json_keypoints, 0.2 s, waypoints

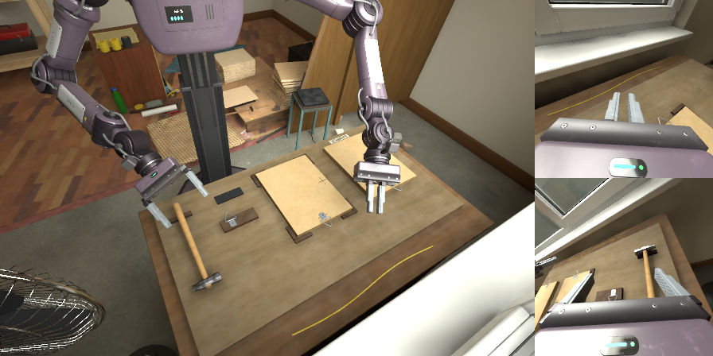R 520 -120 150, 75 45 -48, 25 -87 -42, 110. L 643 352 127, 81 -38 -46, -42 -91 0, 14. Base. Camera 945 -49 716, -62 21 -76, 29 96 2
{"right": {"points": [429.4, -174.4, 207.5, 503.1, -63.5, 177.6, 536.2, -176.6, 122.6]}, "left": {"points": [546.4, 397.2, 181.5, 636.1, 336.8, 126.8, 650.4, 367.6, 126.7]}, "base": [0.0, 0.0, 0.000]}

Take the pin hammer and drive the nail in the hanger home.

{"right": {"points": [423.1, -193.6, 200.5, 503.6, -86.9, 173.0, 532.6, -201.7, 119.4]}, "left": {"points": [546.6, 397.3, 181.4, 636.3, 336.9, 126.6, 650.6, 367.7, 126.5]}, "base": [0.0, -0.1, 0.000]}
